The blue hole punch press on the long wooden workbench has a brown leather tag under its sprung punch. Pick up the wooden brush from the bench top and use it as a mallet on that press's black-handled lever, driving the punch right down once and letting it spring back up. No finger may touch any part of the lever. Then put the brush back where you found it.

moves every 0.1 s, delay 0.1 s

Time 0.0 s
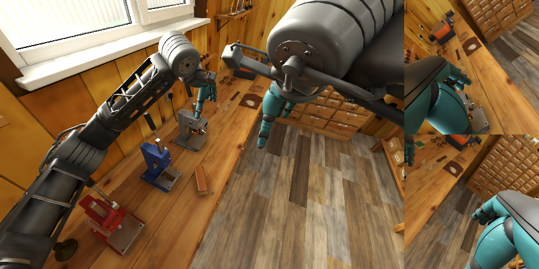C545 R534558316500600501548499588096t515488623i521606624m504606625r487607622e581531226 L500581365500600500452500412096t515512623i521394624m504394625r487393622e419583314 E529544

hold
B499500496
B496500487
B491500473
B486500458
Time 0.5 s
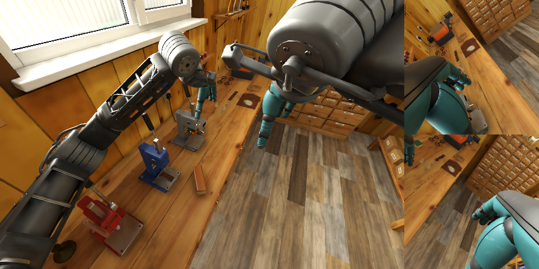C544 R539553315500600501552499586096t515488623i521606624m504606625r487607622e581526223 L507576366500600500449500414096t515512623i521394624m504394625r487393622e424578318 E529544

B482499445
B480498435
B478498427
B476497421
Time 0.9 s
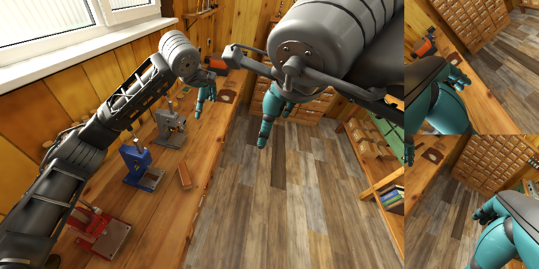C544 R545556307500600501554499584096t515488623i521606624m504606625r487607622e585528218 L515578359500600500447500415096t515512623i521394624m504394625r487393622e427580312 E529544

B475495418
B476493419
B478492422
B481492427
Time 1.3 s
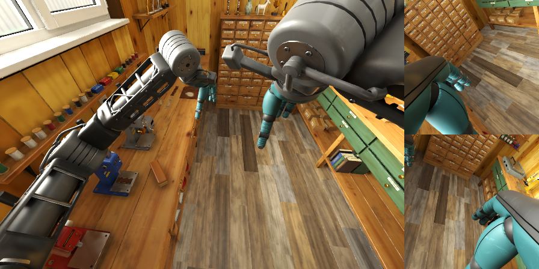C545 R539558309500600501553499585096t515488623i521606624m504606625r487607622e581530217 L508580360499600500448500415096t515512623i521394624m504394625r487393622e425582313 E529544

B484493435
B487493446
B491494458
B494496471
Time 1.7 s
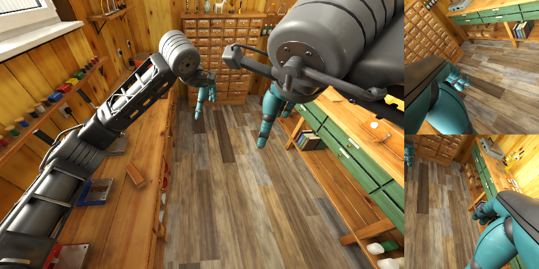C544 R538560316500600501550499586096t515488623i521606624m504606625r487607622e582532224 L506582366500600500450500413096t515512623i521394624m504394625r487393622e423584317 E529544

B497498486
hold
hold
hold
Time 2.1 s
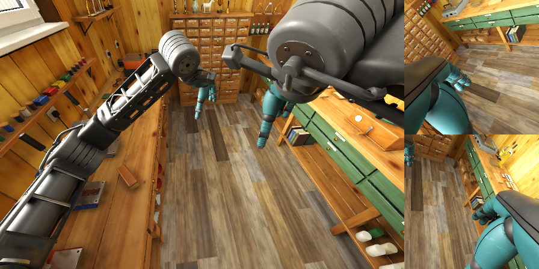C544 R536555316500600501548499588096t515488623i521606624m504606625r487607622e583527226 L503577366500600500452500412096t515512623i521394624m504394625r487393622e421579314 E529544

hold
hold
E505499
E524496
E556492
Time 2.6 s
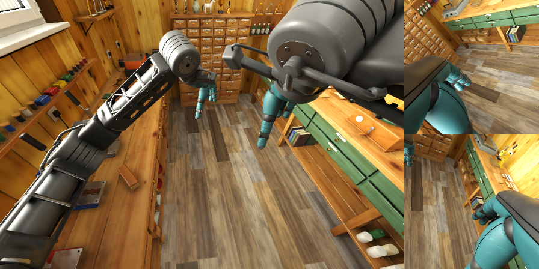C544 R537555316500600501549499587096t515488623i521606624m504606625r487607622e583527225 L503577365500600500452500412096t515512623i521394624m504394625r487393622e422579315 E530544

E592487
E621483
E637480
E637480
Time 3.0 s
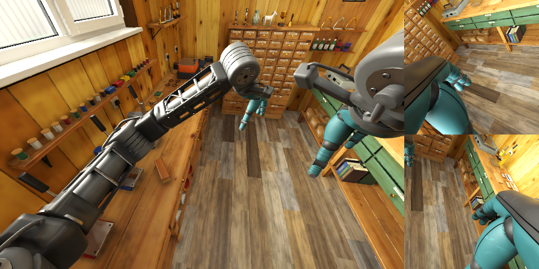C542 R560557298500600500572499570096t515488623i521606624m504606625r487607622e578529198 L542579355500600500429500430096t515512623i521394624m504394625r487393622e450581329 E554541

E620482
E590487
hold
hold
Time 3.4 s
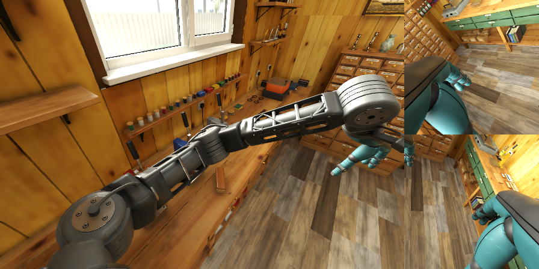C537 R588558263501600500597499526096t515488623i521606624m504606625r487607622e555530167 L600580321500600500403500474096t515512623i521394624m504394625r487393622e507582345 E578537

hold
hold
hold
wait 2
L494507507501500500500t500491501i500509501m500509500r500510500
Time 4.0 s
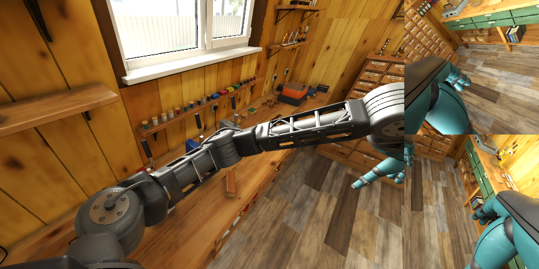C537 R591558251501600500598499517096t515488623i521606624m504606625r487607622e550530159 L609580309500600500402500482096t515512623i521394624m504394625r487393622e518582340 E580537

L488515514502501500500t500489501i500512501m500512500r500512500
L482523522503502500500t500493501i500506500m500511500r500510500
L480527526503502500500t500496500i500503500m500505500
L476531530503502501500t500494501i500503501m500501500
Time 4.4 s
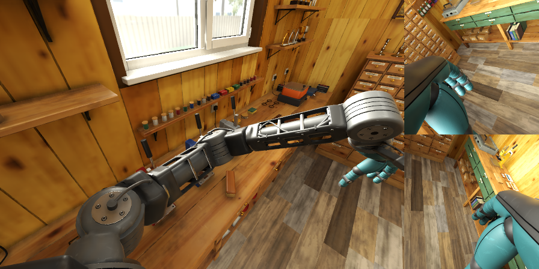C537 R591558251501600500598499517096t515488623i521606624m504606625r487607622e550530159 L602588316500600504401501484082t515502625i521405625m504406625r488405622e509587347 E580537

L473534533504502501500t500498500i500502500
L472536534504502501500t500496500i500503500m500502500
L472537535504502500500t500502500i500498500m500501500
L472536535504502500500t500501500i500499500
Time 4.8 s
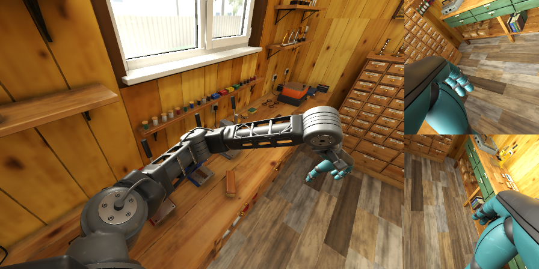C537 R591558251501600500598499517096t515488623i521606624m504606625r487607622e550530159 L592602330500600510401501487075t515498625i521407626m504407625r488406622e492591356 E580537

L472536535505502501500m500499500
L472536535505502501500
L472536535504503501500
L472536535504503500500
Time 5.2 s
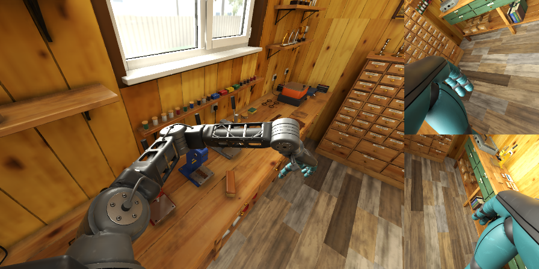C537 R591558251500600500598499517096t515488623i521606624m504606625r487607622e550530159 L580617344499599516400501490078t515499625i521407626m504407625r488406622e472589362 E580537

L472536534504502500500
L472537534504502500500
L472536534504502501500
L472536535504502501500
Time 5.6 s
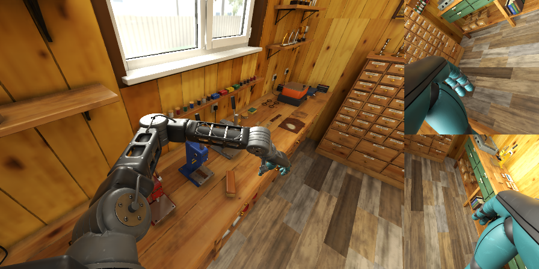C537 R591558251500600500598499517096t515488623i521606624m504606625r487607622e550530159 L569631358500598522400501494078t515499625i521407626m504407625r488406622e456579363 E580537

L472536535505502500500
L471537535505502500500
L472537534504503500500
L472536534504503500500
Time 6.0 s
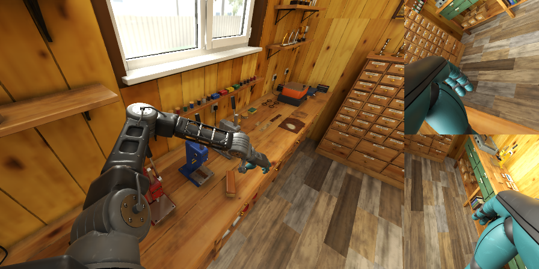C537 R591558251501600500598499517096t515488623i521606624m504606625r487607622e550530159 L557648374500596529400501498078t515499625i521407626m504407625r488406622e448570362 E580537

L472537534505502500500e491494498
L473539532504502501500
L476541530504502500500
L478543528503501500500
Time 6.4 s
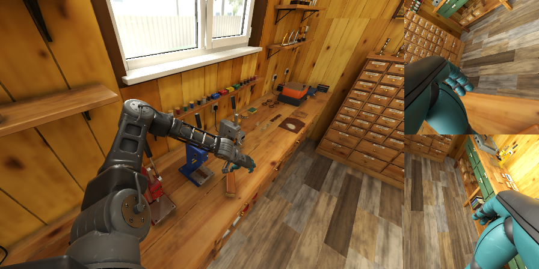C537 R591558251501600500598499517096t515488623i521606624m504606625r487607622e550530159 L547661385501594534400501501078t515499625i521407626m504407625r488406622e446569362 E580537

L480544524503501500500
L484540518502501501500
L488535514502501500500
L492528510502501500500
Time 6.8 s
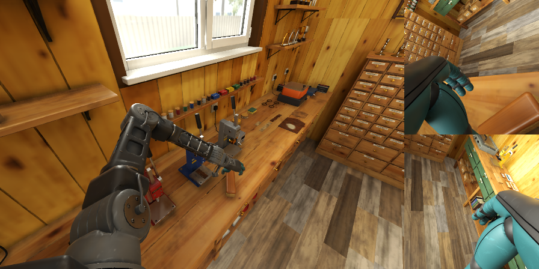C537 R591558251501600500598499517096t515488623i521606624m504606625r487607622e550530159 L541677393501593536400500502078t515499625i521407626m504407625r488406622e449574362 E580537

L495521507
L497511504
L499504502
hold
